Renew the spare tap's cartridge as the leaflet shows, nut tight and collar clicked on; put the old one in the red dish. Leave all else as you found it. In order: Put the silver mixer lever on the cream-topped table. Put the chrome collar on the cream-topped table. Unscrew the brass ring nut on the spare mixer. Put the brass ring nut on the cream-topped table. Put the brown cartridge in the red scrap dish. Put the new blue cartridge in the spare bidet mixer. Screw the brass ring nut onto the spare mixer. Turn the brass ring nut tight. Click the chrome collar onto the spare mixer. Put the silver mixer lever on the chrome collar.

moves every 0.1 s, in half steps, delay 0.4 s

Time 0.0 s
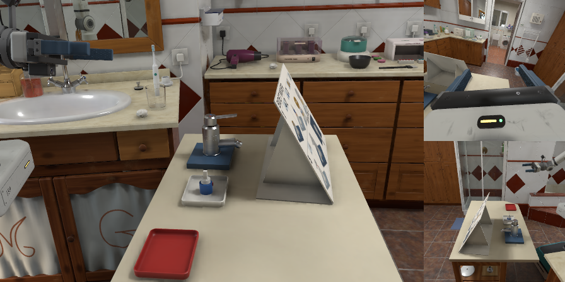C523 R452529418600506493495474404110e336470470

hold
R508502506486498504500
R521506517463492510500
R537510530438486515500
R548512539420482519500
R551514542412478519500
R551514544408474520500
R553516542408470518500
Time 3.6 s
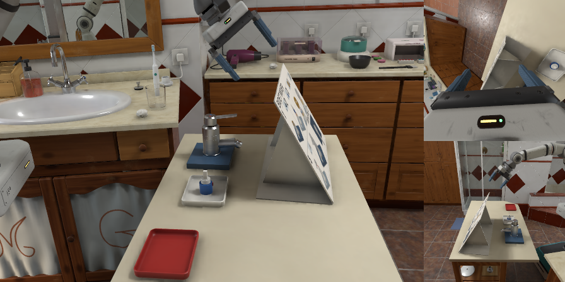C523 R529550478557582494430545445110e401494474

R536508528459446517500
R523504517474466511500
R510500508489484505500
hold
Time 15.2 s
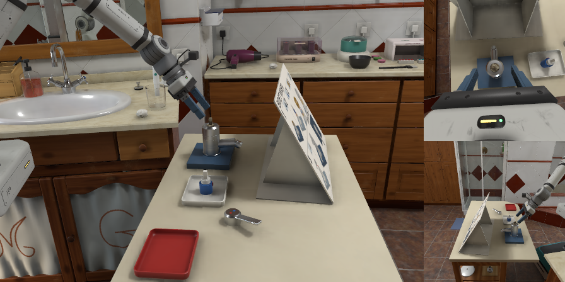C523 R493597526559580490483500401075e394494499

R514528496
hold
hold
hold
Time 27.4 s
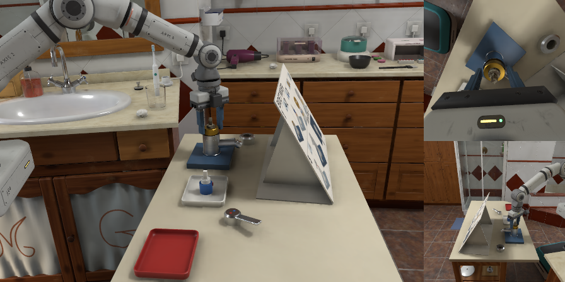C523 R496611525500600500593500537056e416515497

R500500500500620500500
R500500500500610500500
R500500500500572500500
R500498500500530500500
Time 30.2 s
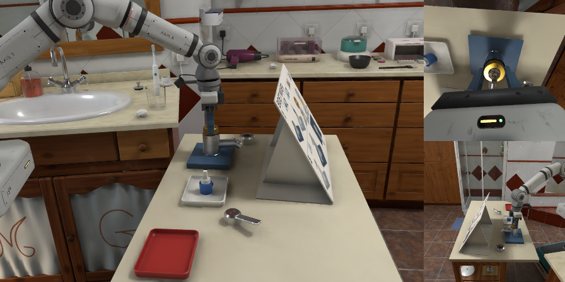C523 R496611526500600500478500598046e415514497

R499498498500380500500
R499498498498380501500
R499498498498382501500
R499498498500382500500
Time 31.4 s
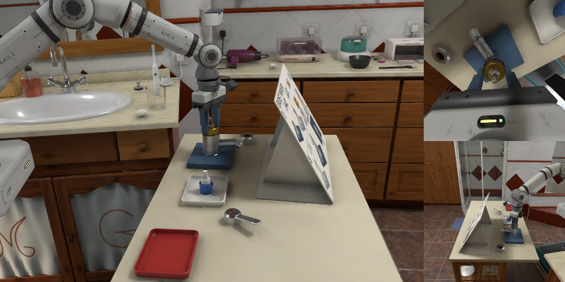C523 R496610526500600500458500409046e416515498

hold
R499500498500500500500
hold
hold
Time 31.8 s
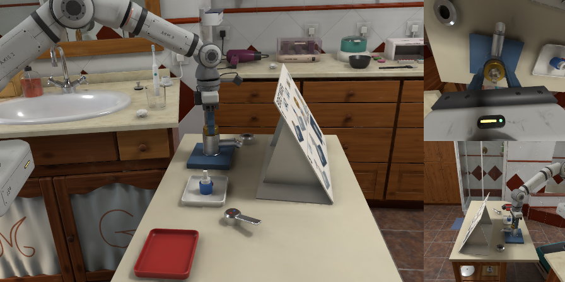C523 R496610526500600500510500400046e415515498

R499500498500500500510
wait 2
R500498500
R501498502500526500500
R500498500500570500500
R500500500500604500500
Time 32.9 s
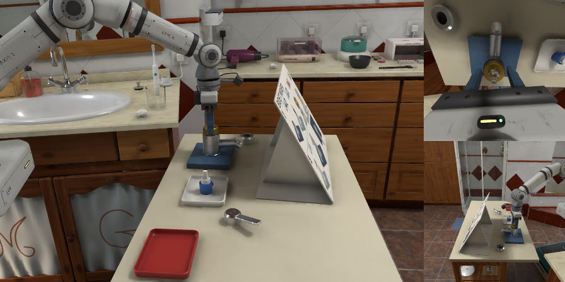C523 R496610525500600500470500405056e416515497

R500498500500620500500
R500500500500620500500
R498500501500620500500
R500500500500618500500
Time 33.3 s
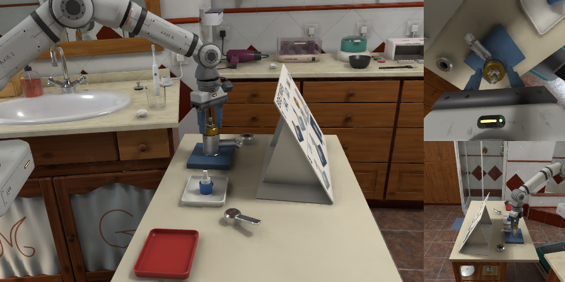C523 R496610525500600500415500448056e415515497

R500498500500618500500
R500500500500618500500
R500500500500620500500
R498500501500620500500
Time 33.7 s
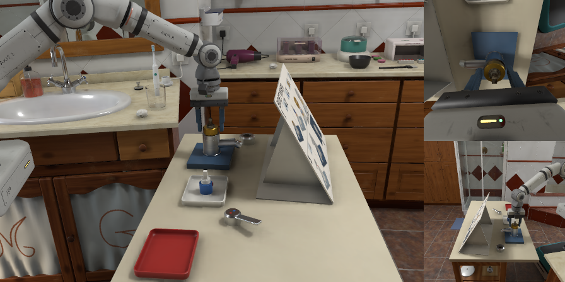C523 R496610525500600500404500528056e415515498

R498498501500618500500
R499500498500618500500
R500500500499618498500
R500500500499620498500
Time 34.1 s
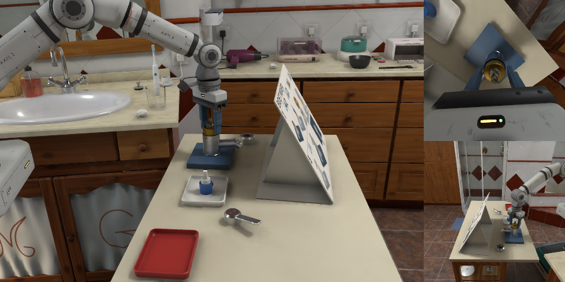C523 R496610526500600500456500590056e416515498

R498498501502618499500
R500498500502618499500
R499500498500618500500
R500500500500620500500
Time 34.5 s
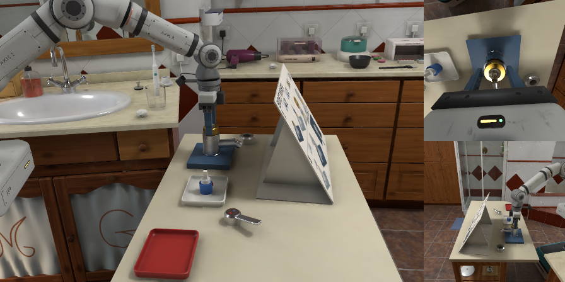C523 R496610526500600499546500589056e415515498

R500500500500620500500
R500498500500620500500
R500500500499618498500
R500500500499618498500
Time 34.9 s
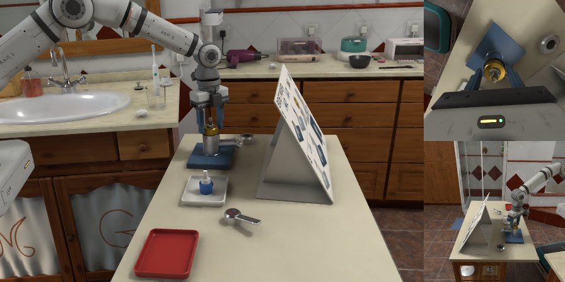C523 R496610525500600500593500537056e415515498

R500500500500618500500
R500498500500594500500
R500500500500550500500
hold
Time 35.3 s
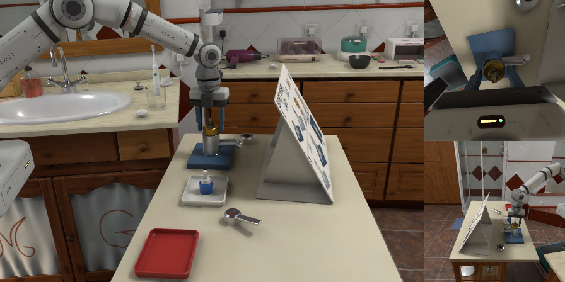C523 R496610525500600500590500456056e415515498

R498500501500502500500
R500500500500500500483
hold
R499498498
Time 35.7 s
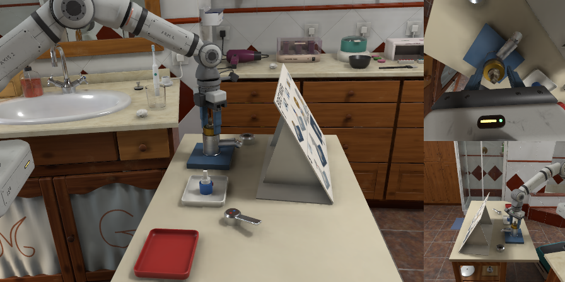C523 R496610526500600500555500417056e416515498

hold
hold
R499498498500500500491
R499498498500476500500
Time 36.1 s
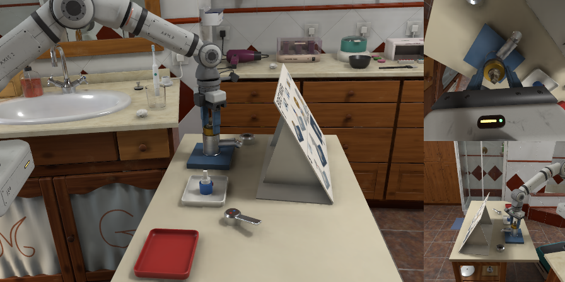C523 R496610526500600500555500417047e416515498

R499498498500432500500
R499498498500396500500
R499498498500382500500
R499498498500380500500
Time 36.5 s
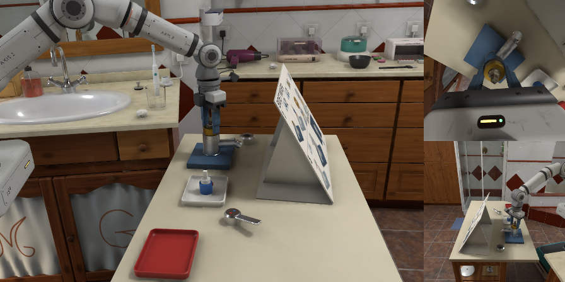C523 R496610526500600500564500423047e416515498

R499498498500380500500
R499498498500380500500
R499498498500380500500
R499498498500380500500
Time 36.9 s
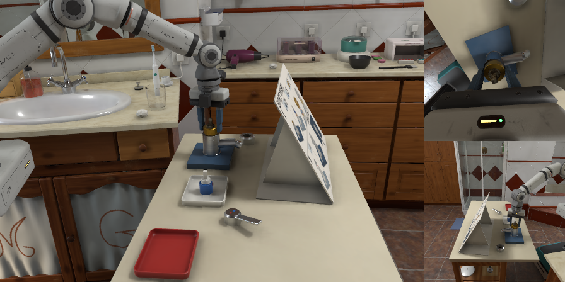C523 R496610526500600500600500492047e415515498

R499498498500380500500
R499498498500380500500
R499498498500380500500
R499498498500380500500
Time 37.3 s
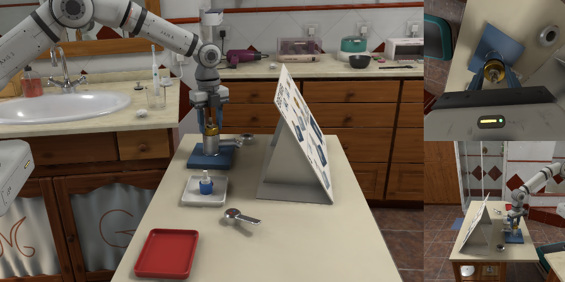C523 R496610526500600500580500560047e415514497

R499498498498380501500
R499498498498380501500
R499498498500382500500
R499498498500382500500
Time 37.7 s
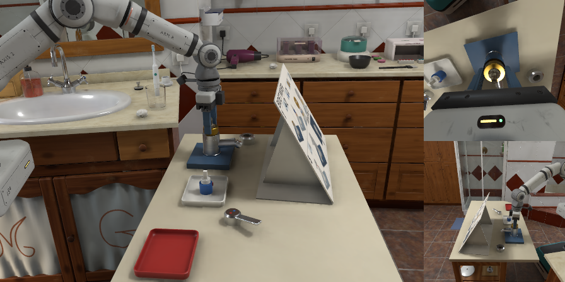C523 R496610526500600500509500600047e415514497

R499498498498380501500
R500498500500380500500
R500498500500380500500
R500498500500382500500
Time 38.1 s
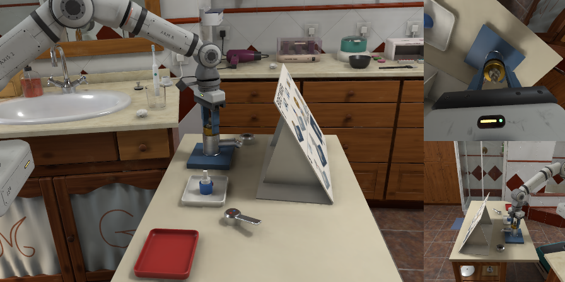C523 R496610526500600501433499574047e415514497

R500498500500382500500
R500498500500382500500
R500498500500380500500
R499498498500380500500
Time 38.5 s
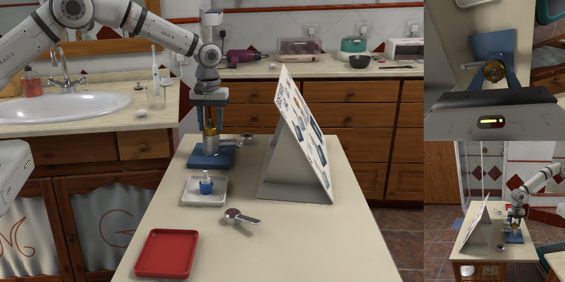C523 R496610526500600500400500500047e415515497

R499498498500380500500
R499498498500382500500
R499498498500382500500
R499498498500406500500
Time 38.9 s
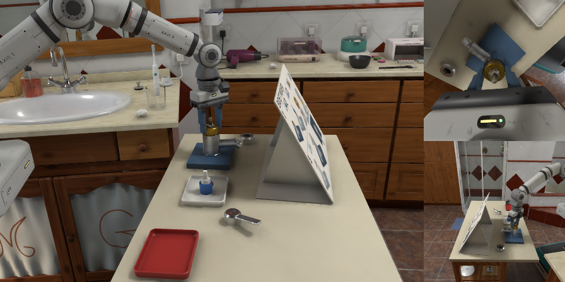C523 R496610526500600500440500420047e415515497

R499498498500448500500
hold
hold
hold
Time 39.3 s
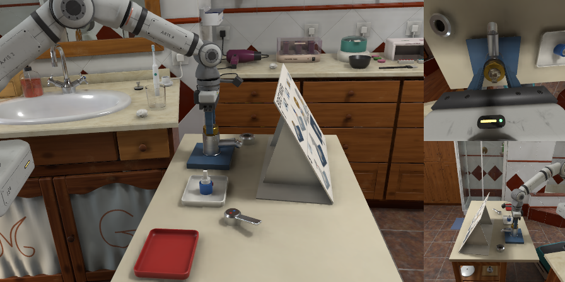C523 R496610526500600500507500400047e415515497

R499498498500502500510
hold
hold
hold
R498500501500524500500
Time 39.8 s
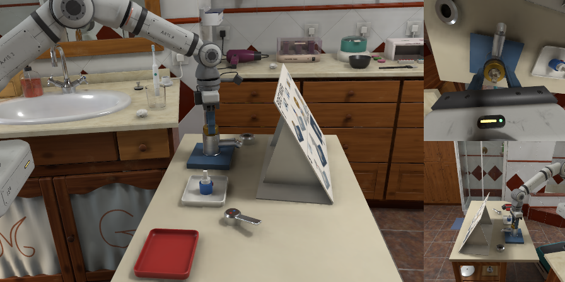C523 R496610526500600500510500401047e415515497

R498500501500568500500
R500500500500604500500
R500500500500618500500
R500500500500620500500
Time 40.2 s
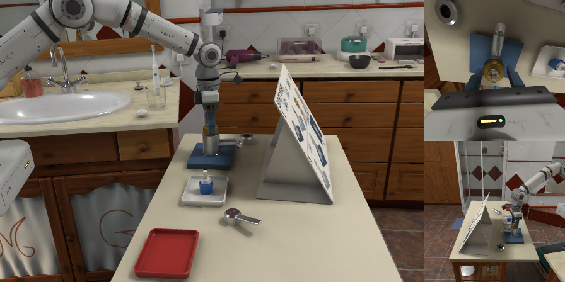C523 R496610525500600500509500400057e415514497

R500500500500618500500
R500498500500618500500
R500500500500618500500
R498500501500620500500
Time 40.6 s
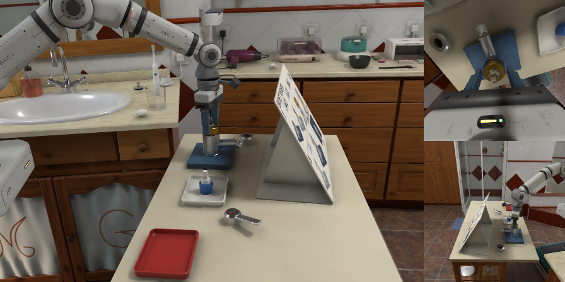C523 R496610525500600500434500425057e415514497

R498500501500620500500
R500498500500618500500
R500498500500618500500
R500500500500618500500
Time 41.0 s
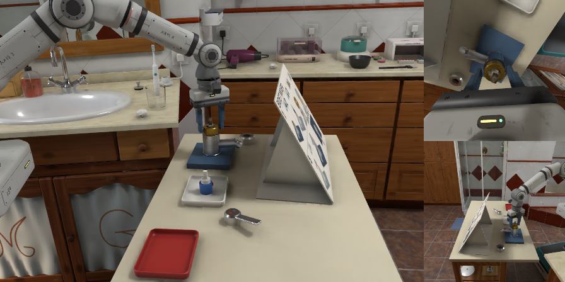C523 R496610525500600500401500487057e415514497

R500500500500620500500
R500500500500620500500
R500498500500618500500
R500500500500618500500
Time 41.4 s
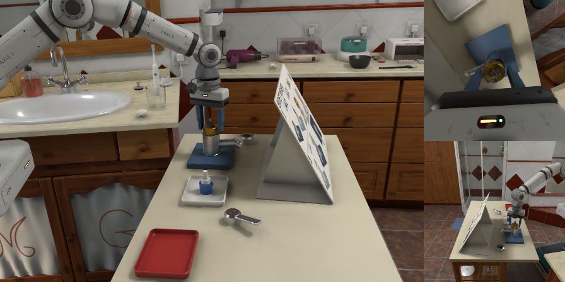C523 R496610526500600500423500564057e415514497

R500500500500618500500
R499500498500620500500
R499498498500620500500
R498498501500620500500
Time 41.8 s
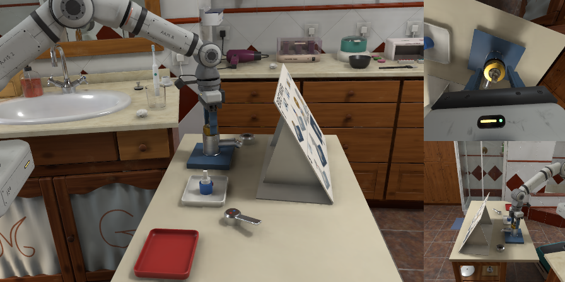C523 R496610526500600500495500600057e415514497

R498500501500618500500
R500500500499618498500
R500500500499618498500
R500498500500618500500
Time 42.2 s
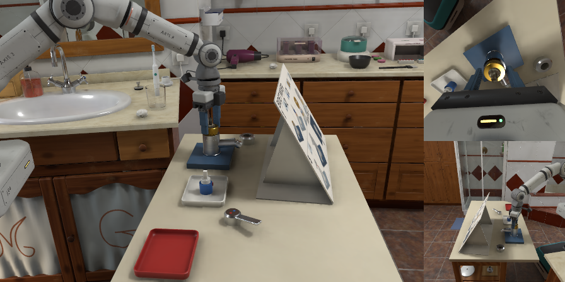C523 R496610525500600500571500571057e415515497

R500498500502618499500
R500500500500620500500
R498500501499620498500
R500500500500594500500
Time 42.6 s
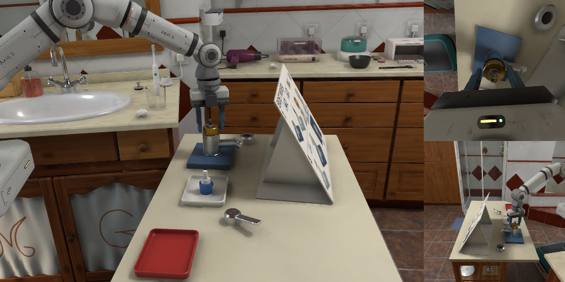C523 R496610526500600500600500496057e415515498

R500498500500550500500
hold
R498500501
R500500500500500500479
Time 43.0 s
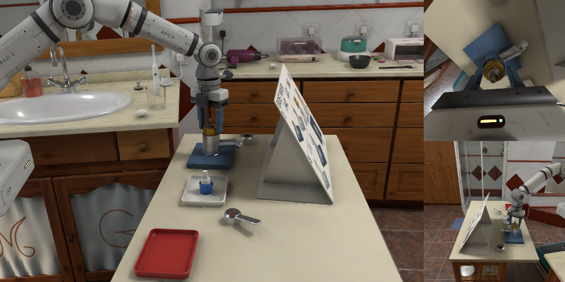C523 R496610526500600500565500424057e415514498

R499500498
hold
hold
hold
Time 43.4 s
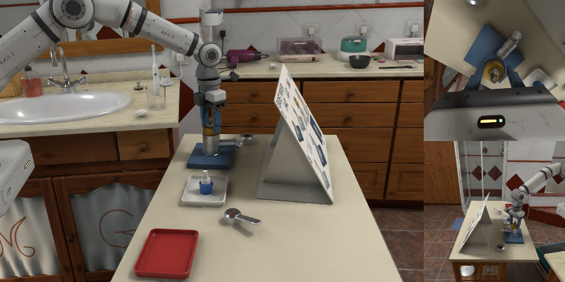C523 R496610526500600500555500417057e415515498

hold
R499498498499474498500
R499498498500430500500
R499498498500396500500
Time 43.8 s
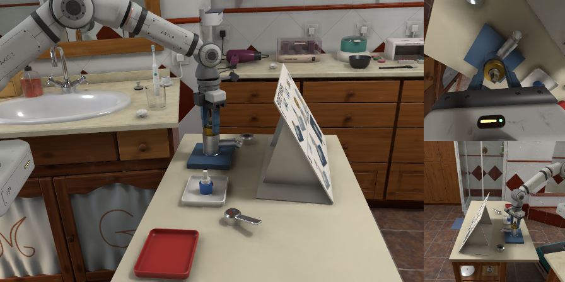C523 R496610526500600500555500416047e415515498

R499498498500382500500
R500498500500380500500
R500498500500380500500
R500498500500380500500
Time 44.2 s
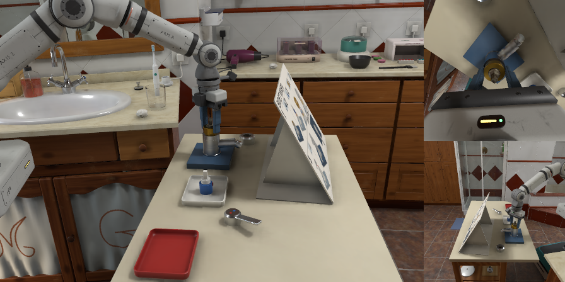C523 R496610526500600500577500436046e415514497

R500498500500380500500
R499498498500380500500
R499498498500382500500
R499498498500382500500
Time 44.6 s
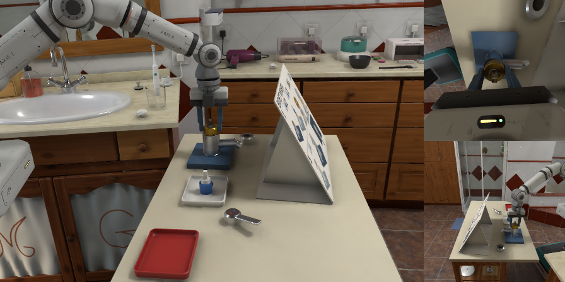C523 R496610526500600500599500513046e415514497

R499498498500382500500
R499498498500380500500
R499498498500380500500
R499498498500380500500
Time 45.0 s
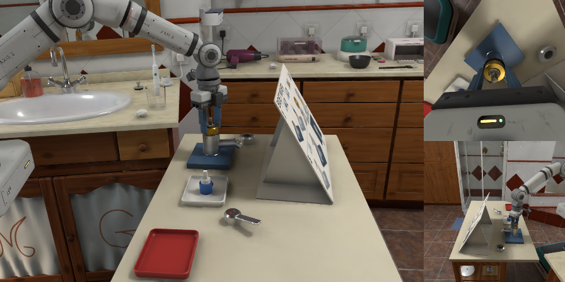C523 R496610526500600500548500587046e415514497

R499498498500382500500
R499498498500382500500
R499498498500380500500
R499498498500380500500
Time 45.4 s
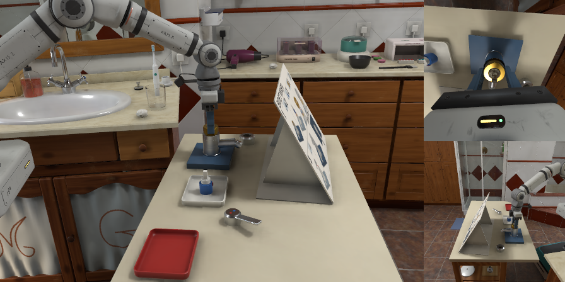C523 R496610526500600500478500598046e415514497

R499498498500382500500
R499498498500382500500
R499498498500380500500
R499498498500380500500
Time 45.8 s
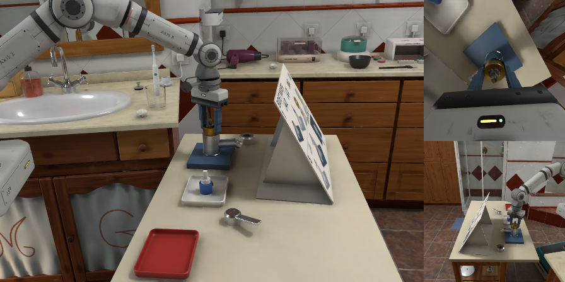C523 R496610526500600500409500540046e415514497

R499496498500382500500
R499496498500382500500
R499494498500380500500
R499492498500380500500
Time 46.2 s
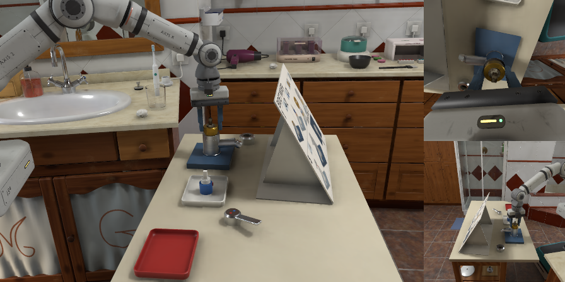C523 R496610526500600500405500470046e415514497

R499492498500380500500
R499490498500406500500
R500496500500450500500
hold
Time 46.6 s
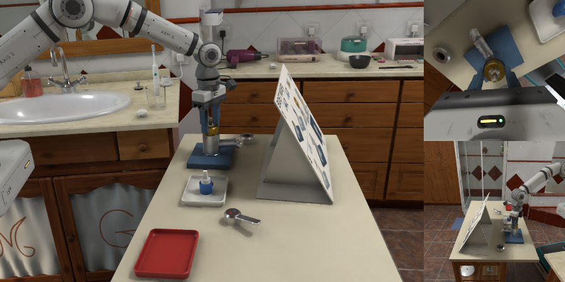C523 R496610526500600500458500409046e415514497

R500500500
hold
hold
hold
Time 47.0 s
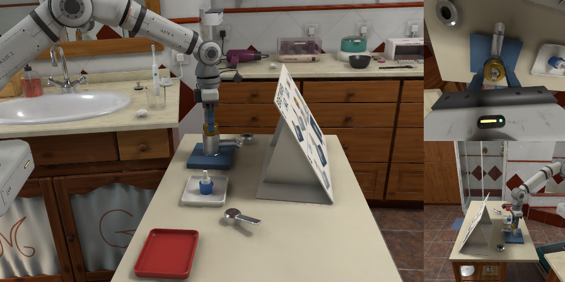C523 R496609526500600500510500400046e415514497

R500474500
R500448500
R501428502
R499430504
R503442518500498500500
R505462534
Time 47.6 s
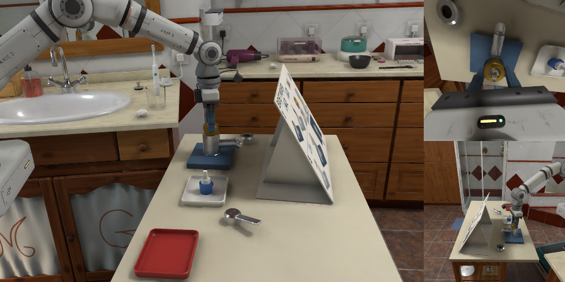C523 R496606526500600500509500400046e414512497

R510494560500496500500
R513520579500496500500
R517542595500496500500
R516554599500496500500
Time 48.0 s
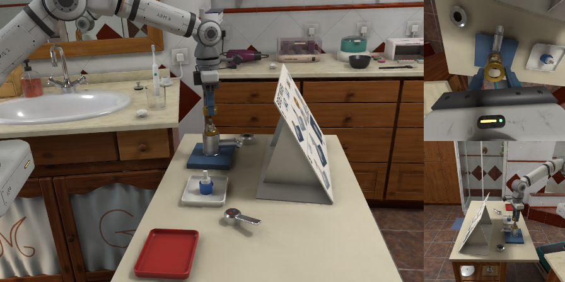C523 R496592529500600500510500401046e412510498

R515572593500496500500
R513586579500496500500
R511600557
R507608535501498498500
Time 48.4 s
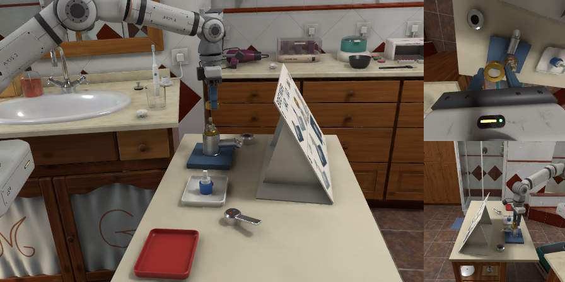C523 R499598544500600500513500401046e417524508

R502606516
R500592506
R500566500
R500538500500500500500
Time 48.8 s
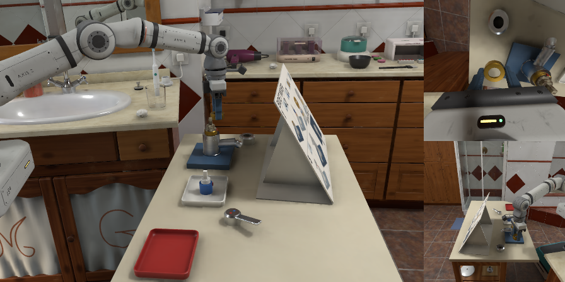C523 R502616558499600499515499401046e422543516

R499514498
hold
hold
R500504500
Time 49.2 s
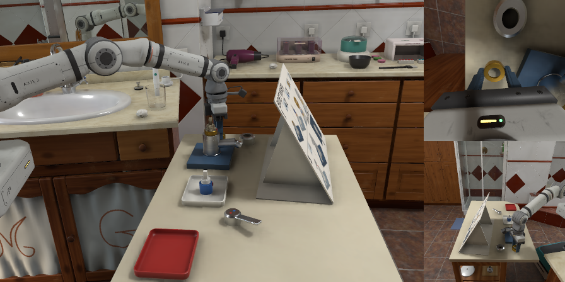C523 R502633560500600500515500401046e423550517

R500506500500500500520
hold
hold
hold
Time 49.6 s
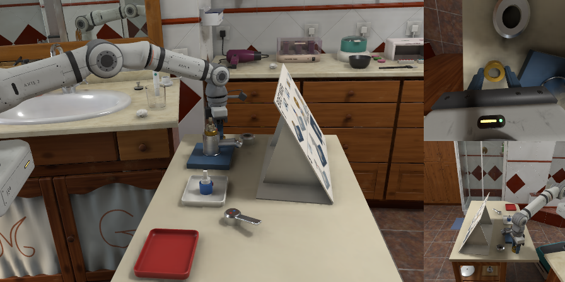C523 R502633560500600500515500401046e423550517

hold
hold
hold
hold
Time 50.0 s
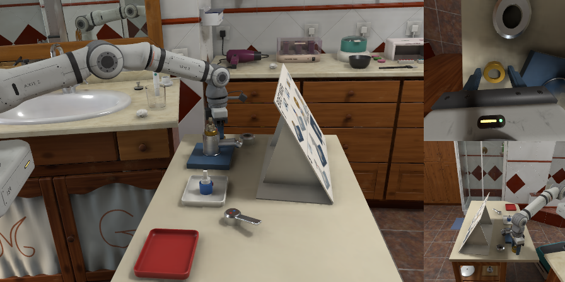C523 R502634560500600500515500401066e423551517

R499468498
R499436496
R497402490500502494500
R493392483499504490500
R489390468500508484500
R485398452500510477486
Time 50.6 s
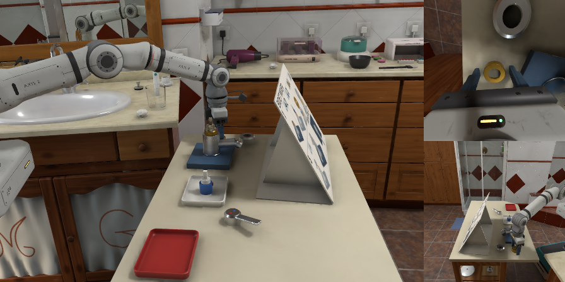C523 R502631560500600500515500401066e423547517

R482414441501512471500
R478430433501514467500
R477450430501516465500
R476460426501516465500
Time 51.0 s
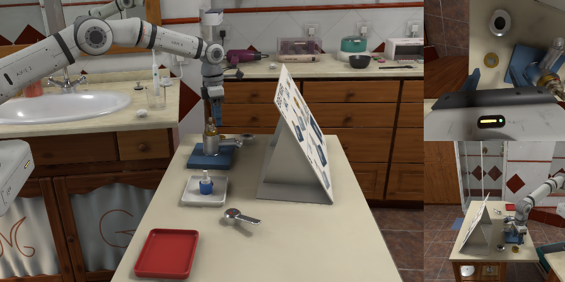C523 R500608554511599500510499401066e415523512

R476470426499516465500
R477476430499516465500
R480484439500514469500
R484488455500510477500
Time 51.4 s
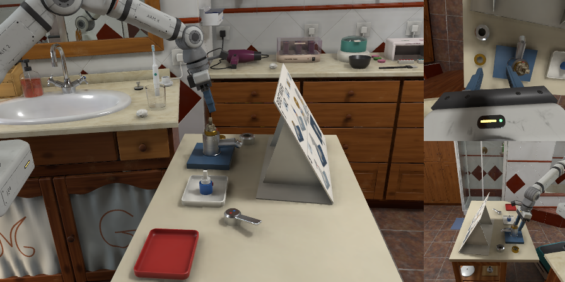C523 R496597541532595499501498400052e401501503

R491494473501506487500
hold
hold
hold
